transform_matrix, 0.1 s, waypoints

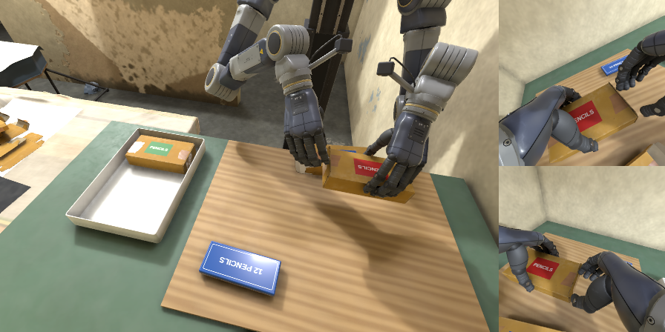R 501 3 177, 0 49 -87, 100 0 0, 42, tips 15 19 124, 20 75 126, 4 75 125, -12 76 122, -27 78 109. L 517 108 154, -4 -28 -96, -100 3 3, 86, tips 15 4 124, 21 -97 125, 4 -97 125, -13 -97 121, -28 -96 106. Base. Camera 919 -87 547, -67 -12 -74, -20 98 3
right matrix: -0.001 1.000 0.000 0.501 0.871 0.001 0.490 0.003 0.490 0.000 -0.871 0.177; gripper: 0.042; thumb: 0.015 0.019 0.124; index: 0.020 0.075 0.126; middle: 0.004 0.075 0.125; ring: -0.012 0.076 0.122; little: -0.027 0.078 0.109
left matrix: -0.020 -0.999 -0.039 0.517 -0.959 0.030 -0.283 0.108 0.284 0.032 -0.958 0.154; gripper: 0.086; thumb: 0.015 0.004 0.124; index: 0.021 -0.097 0.125; middle: 0.004 -0.097 0.125; ring: -0.013 -0.097 0.121; little: -0.028 -0.096 0.106
base: 0.000 0.000 0.000

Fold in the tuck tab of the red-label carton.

right matrix: -0.004 1.000 0.001 0.502 0.870 0.003 0.494 0.007 0.494 0.002 -0.870 0.179; gripper: 0.041; thumb: 0.015 0.018 0.125; index: 0.021 0.075 0.126
left matrix: -0.017 -0.999 -0.036 0.517 -0.959 0.027 -0.283 0.108 0.283 0.029 -0.959 0.154; gripper: 0.071; thumb: 0.014 -0.015 0.126; index: 0.021 -0.087 0.126; middle: 0.004 -0.094 0.125; ring: -0.013 -0.095 0.121; little: -0.027 -0.095 0.107
